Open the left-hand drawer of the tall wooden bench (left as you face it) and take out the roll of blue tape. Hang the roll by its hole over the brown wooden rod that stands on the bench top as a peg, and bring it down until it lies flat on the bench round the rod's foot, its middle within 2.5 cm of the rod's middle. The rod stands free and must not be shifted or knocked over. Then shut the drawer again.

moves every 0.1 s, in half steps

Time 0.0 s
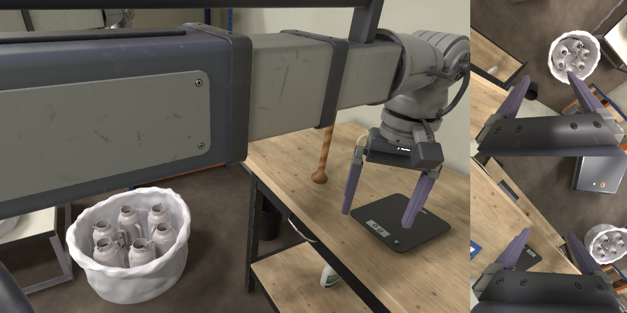C530 R560580344500600500405500533080e538517332 L422580484500600500405500533080e414517460

R498498499500500500460 L498498499
R501498507497498496460 L493498501
R502496517491496491460 L482498504500498500500
R507494531483494485460 L469498509500494500500
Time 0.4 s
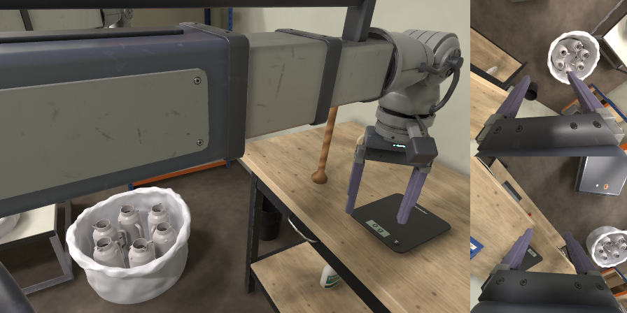C530 R561580346504600496405505531063e537517334 L420580485500600500405500532080e412517461

R508490545478492477462 L460498513500492500500
R510484555476490472500 L452498514500492500500
R509480561478488468500 L450498515500492500500
R507474564481488468500 L449498512500492500500
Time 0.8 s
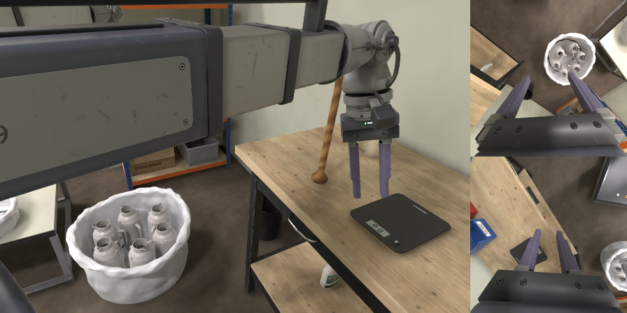C530 R563578355521596483406525523031e530517351 L412580487500600500404500527080e405517463

R506468571482488466500 L449498512500492500500
R502464575484486465500 L450498510500494500500
R498460578486484466500 L450498510500494500500
R493456580489484465500 L450498510500492500500
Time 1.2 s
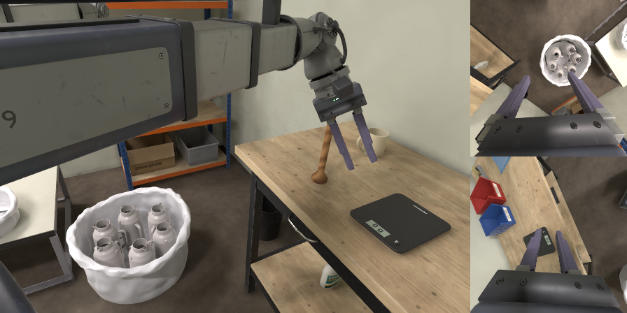C530 R563570373548584474414551508029e519517368 L401580490500600500402500522080e396517465

R488452584491484466500 L450498510500492500500
R484450588493484465500 L449498507500492500500
R478446590495482466500 L449498507500492500500
R470444593498482465500 L450498506502492501500
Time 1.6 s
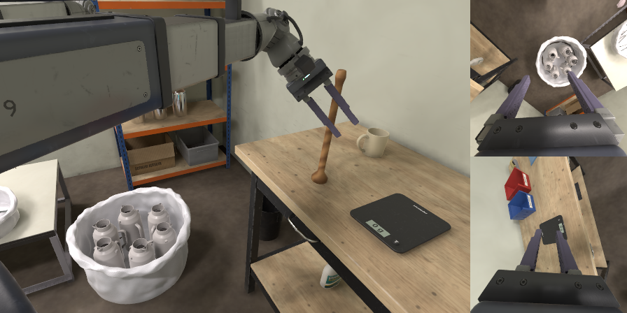C530 R560560391570568478429571495029e505517382 L390580492500600500401500516080e387517467

R465442594498482465500 L450498506502492501500
R459440593500480466500 L448498505500492500500
R454440593501480467500 L448498505500492500500
R448440588503480468500 L451498504500492500500
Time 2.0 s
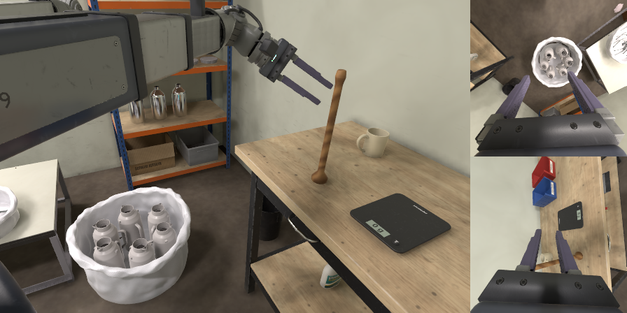C530 R552550408584552486447584488029e490517394 L381580493500600500401500511080e378517468

R444442586504480471500 L452498502500492500500
R447448572504482475500 L457498500500494500500
R457458557504486479500 L464498500500494500500
R473472535502490488500 L478498500
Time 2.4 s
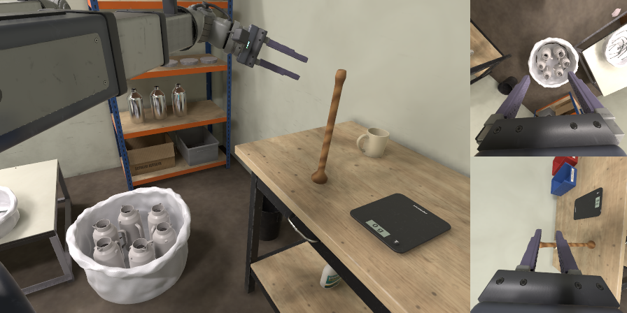C530 R541539425594535499465592484029e477517401 L372580494500600500400500506080e371517469

R488486514
hold
hold
R501498498500500500500
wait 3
R500496496
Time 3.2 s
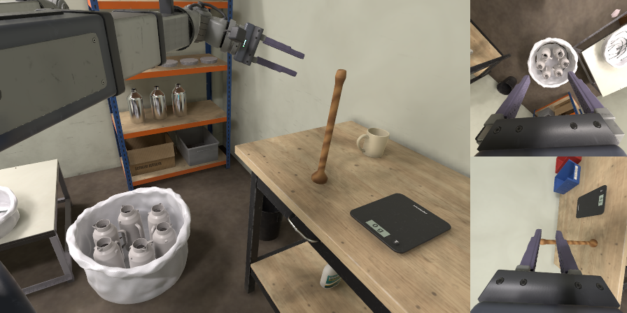C530 R540539426594534500467593484029e475517402 L371580494500600500400500505080e370517469

hold
hold
R501498498
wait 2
R501502498 L499502497
R499508497 L499508497
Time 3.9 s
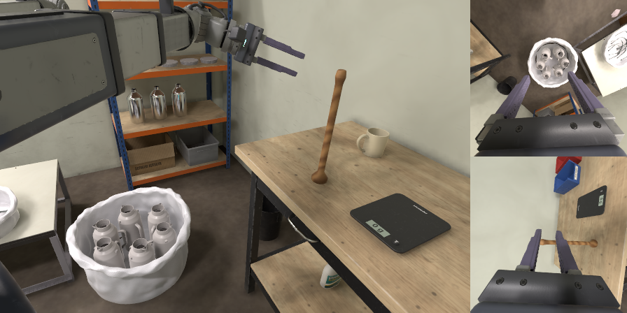C530 R541539426594534500467593484029e475518401 L371580494500600500400500505080e370518469

R499516497e500518500 L499516497e500518500
R499522497e499524502 L500522500e500524500
R501528498e499532502 L500528500e502532501
R501536498e501538503 L501536498e500538500
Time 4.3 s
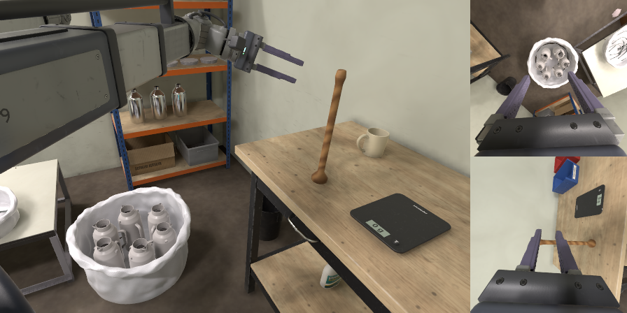C530 R540543426594534500467593484029e475522401 L371584494500600500400500505080e370522469

R500542500e501542503 L501542498e501542498
R500548500e502546501 L501548498e501546498
R501554498e502548501 L501554498e500548500
R501558498e503548499 L499558497e501548498
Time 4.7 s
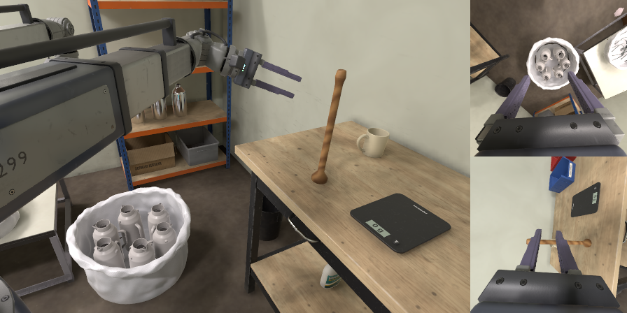C530 R541552426594534500467593484029e475532401 L371593494500600500400500505080e370532469

R499554497e502546501 L499556497e500546500
R499550497e500546500 L498558499e500546500
R499552497e500548500 L500560500e500548500
R501550498e500546500 L501558498e500546500
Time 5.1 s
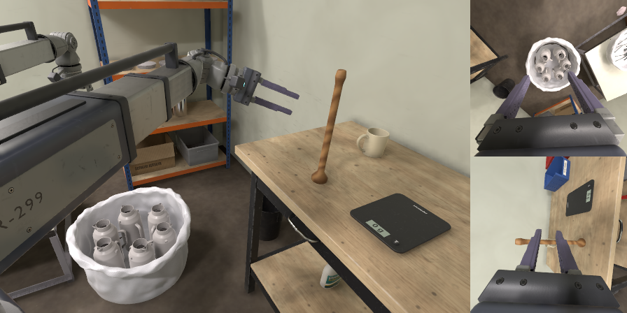C530 R541563426594535500465592484029e475542401 L371603494500600500400500505080e370542469

R501548498e500546500 L501556498e501546498
R501552498e502548501 L501560498e501548498
R498552499e500548500 L501560498e500548500
R498552499e500546500 L501560498e501546498
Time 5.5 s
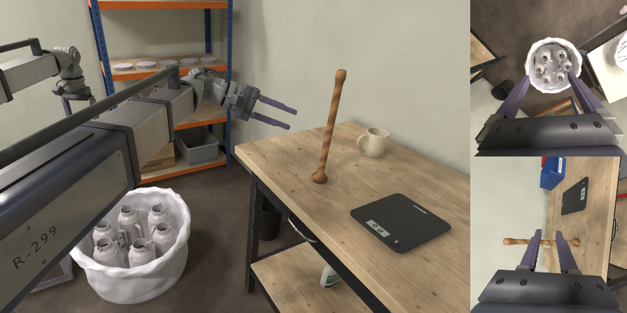C530 R541574426594535500465592484029e475552401 L371614494500600500400500505080e370552469

R501548498e500548500 L499556497e500548500
R501548498e500548500 L498558499e500548500
R501550498e500546500 L498558499e500546500
R499550497e500546500 L500558500e500546500
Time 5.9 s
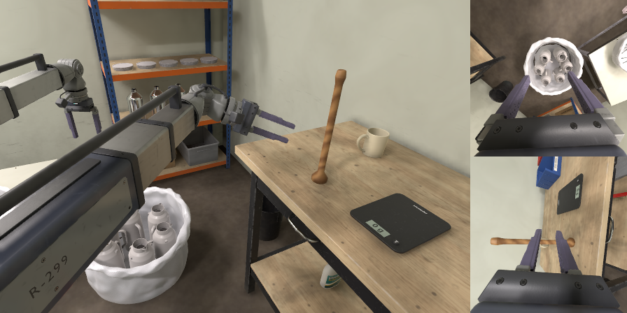C530 R541583426594535500465592484029e475562401 L371623494500600500400500505080e370562469

R499552497e500546500 L501560498e501546498
R501548498e500546500 L501556498e501546498
R500548500e501548503 L501558498e501548498
R500550500e500548500 L501558498e500548500
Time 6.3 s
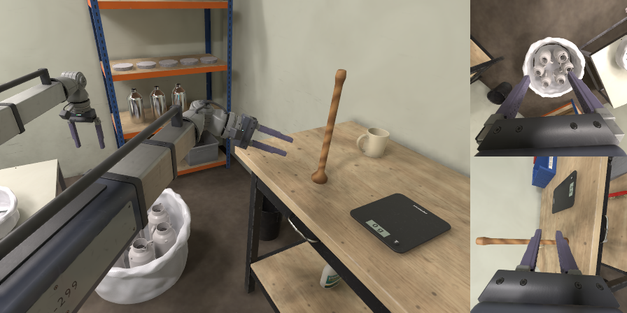C530 R541594426594535500466592484029e475572401 L371634494500600500400500505080e370572469

R499552497e500548500 L501558498e500548500
R499550497e500548500 L500558500e500548500
R501550498e500546500 L498558499e500546500
R501550498e502548501 L498558499e500548500
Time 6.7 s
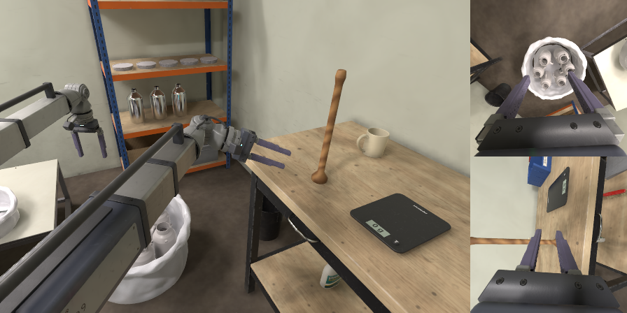C530 R541604426594535500465592484029e475582401 L371644494500600500400500505080e370582469

R501552498e502546501 L499560497e501546498
R501550498e500546500 L501558498e501546498
R500550500e499546502 L501558498e501546498
R498550499e500546500 L501558498e502546501
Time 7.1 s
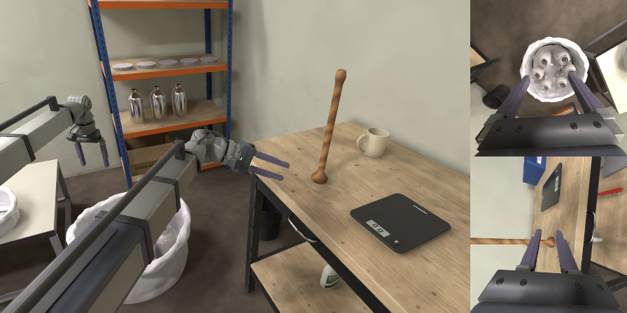C530 R541614426594535500465592484029e475592401 L371654494500600500400500505080e370592469

R499550497e500548500 L501558498e500548500
R501550498e500546500 L500558500e500546500
R501550498e502548501 L500558500e500548500
R500550500e500548500 L500558500e500548500
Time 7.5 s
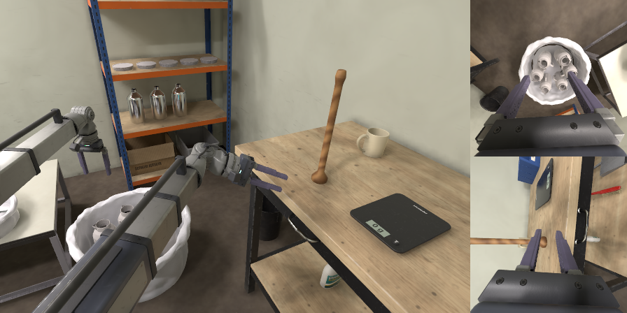C530 R541624426594535500465592484029e475602401 L371664494500600500400500505080e370602469

R499550497e500546500 L499558497e501546498
R499548497e500546500 L499556497e501546498
R501544498e499548502 L501552498e500548500
R500536500e497546501 L500544500e500546500
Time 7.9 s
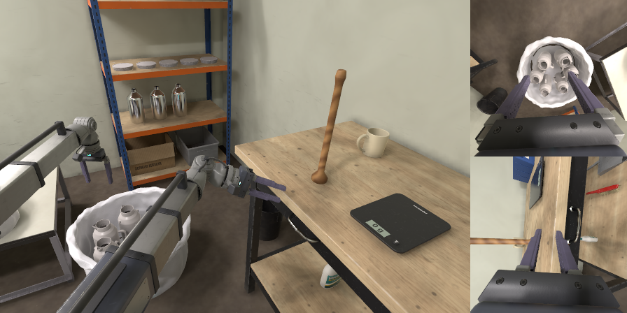C530 R541632426594535500466593484029e475612401 L371673494500600500400500505080e370612469

R500528500e497536501 L500532500e500536500
R499518497e499522502 L500520500e500522500
R501510498e500512500 L501510498e501512498
hold
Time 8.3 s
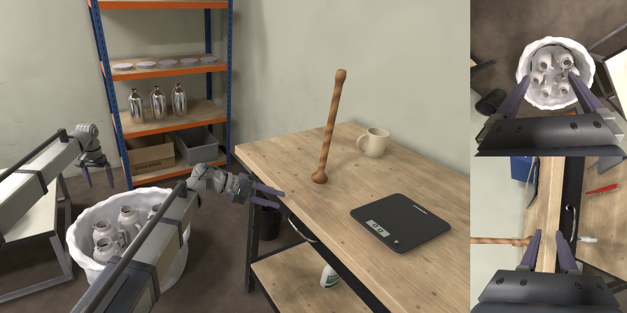C530 R541638426594533500467593484029e475617401 L371680494500600500400500505080e370617469

hold
hold
R499500497 L498500499
R499512497e500516500 L498512499e500516500
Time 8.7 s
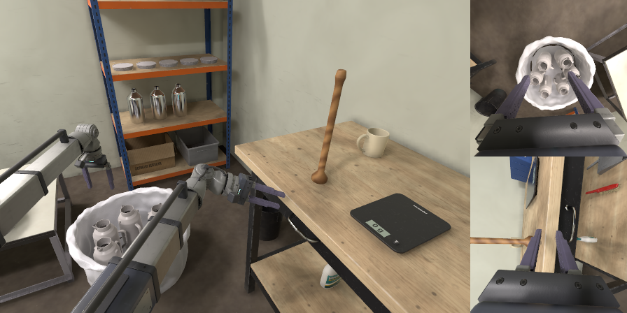C530 R541639426594534500467593484029e475617401 L371680494500600500400500505080e370617469

R500530500e500532500 L498530499e500532500
R500546500e502544501 L501546498e503544499
R500552500e502548501 L501552498e503548499
R501548498e500548500 L501548498e502548501
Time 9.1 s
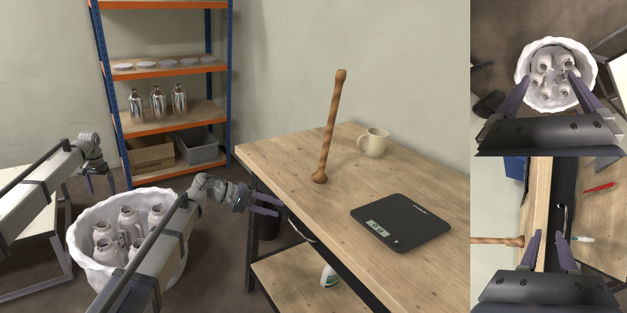C530 R541647426594534500467593484029e475625401 L371688494500600500400500505080e370625469

R501536498e500540500 L500538500e500540500
Re500522500 L500518500e500522500
Le500504500
R499496497
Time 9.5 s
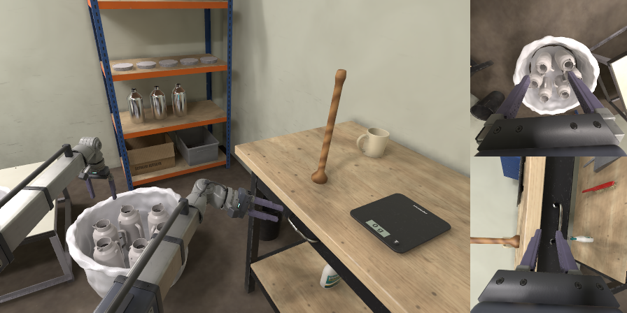C530 R541652426594533500467593484029e475630401 L371693494500600500400500505080e370630469

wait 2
R500498500
R507504499499500502500
R521518498495500509500
R541534494491500518500
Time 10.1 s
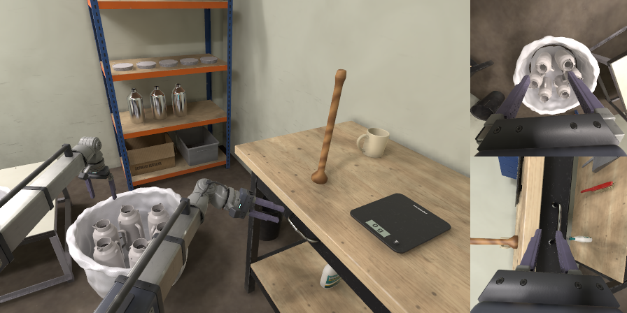C530 R542653426593536500464592483029e477630402 L371693494500600500400500505080e370630469

R557550494487502525500
R564556493487502529500
R559552495488500528500
R546540494489498521470
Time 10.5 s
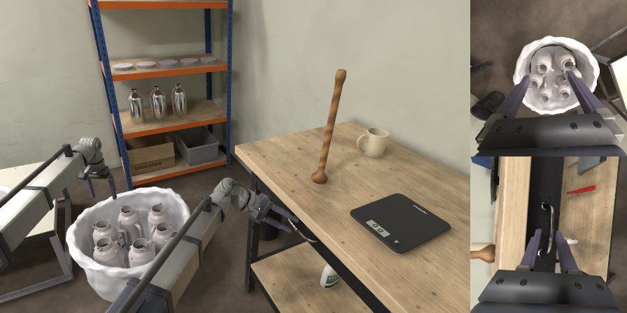C530 R553662425586551496450583476029e492630404 L371693494500600500400500505080e370630469

R532528494492500516500
R520516497494500511500
R508506497
hold
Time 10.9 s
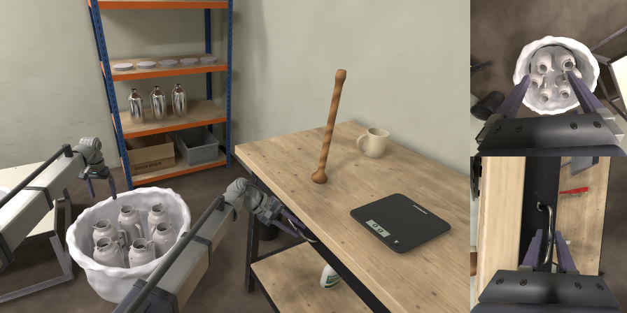C530 R559668424580559493442576472021e498631405 L371693494500600500400500505080e370631469

hold
hold
hold
hold
R491496495
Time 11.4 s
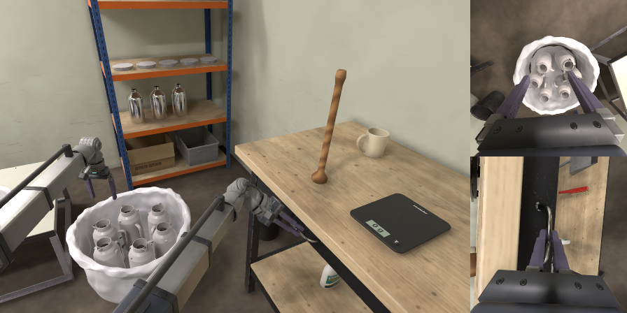C530 R559668424580560493441576472011e498631405 L371693494500600500400500505080e370631469

R479496489
R452496475
R426496464
R401496451
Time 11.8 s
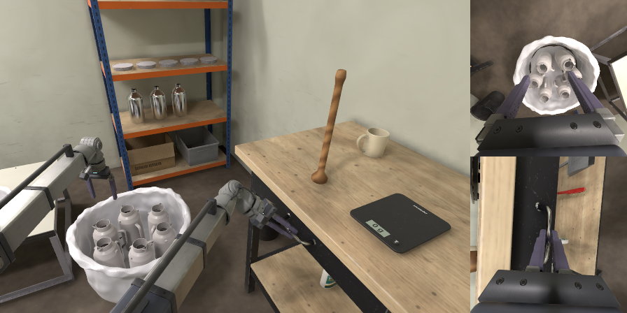C530 R551668420580559493441576473011e493631402 L372693494500600500400500505080e370631469

R396496449
R399496452
R399496452
R399496452
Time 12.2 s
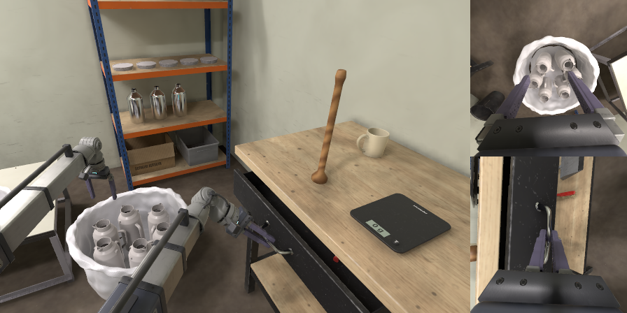C530 R532668411580559493441576473011e476631392 L371693494500600500400500505080e370631469

R399496452
R399496452
R400496453
R400496453
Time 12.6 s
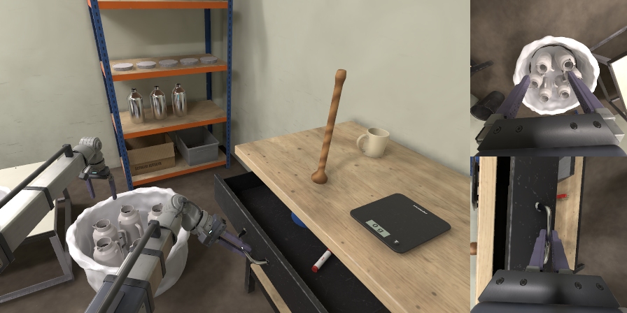C530 R513668402580560493441576473011e461631382 L371693494500600500400500505080e370631469

R400496455
R398496454
R400496455
R400496455
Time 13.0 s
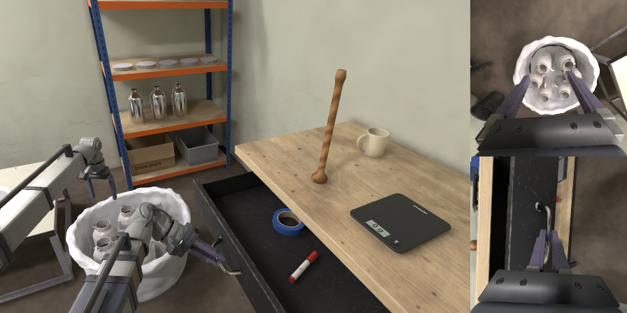C530 R497668394580560493441576473011e446631373 L371693494500600500400500505080e370631469

R400496455
R401496456
R405496458
R414496462
